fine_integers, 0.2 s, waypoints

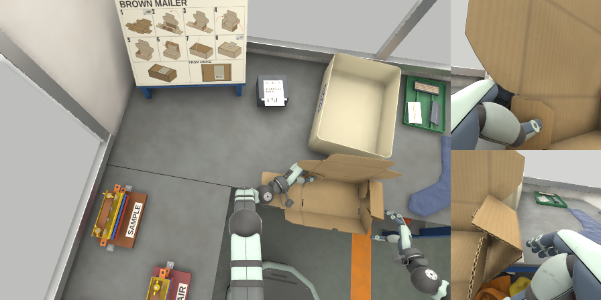R 459 -208 865, 36 55 -76, 89 -46 9, 81, tips 13 -13 102, 18 91 104, 3 92 104, -11 93 100. L 596 27 865, 12 -93 -34, -90 4 -42, 3, tips 14 -32 103, 18 -50 105, 4 -45 103, -11 -43 101. Base. Camera 304 302 1827, 32 6 -94, 17 -98 0
45905,-20756,86474,-22803,-14437,-9142,8060,1304,-1311,10212,1765,9084,10351,286,9234,10390,-1089,9277,10045,59567,2747,86456,12774,-18017,13698,265,1401,-3209,10297,1752,-4989,10546,388,-4479,10349,-1056,-4304,10075,0,0,0

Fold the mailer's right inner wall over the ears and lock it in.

45910,-20661,85906,-22764,-13720,-8851,8060,1256,-2073,9754,1765,10149,9746,382,10007,9939,-1088,10056,9616,59473,2737,86022,12798,-18057,13623,0,851,-4123,9977,1681,-3555,9990,402,-4175,10188,-1058,-4311,10073,0,2,3
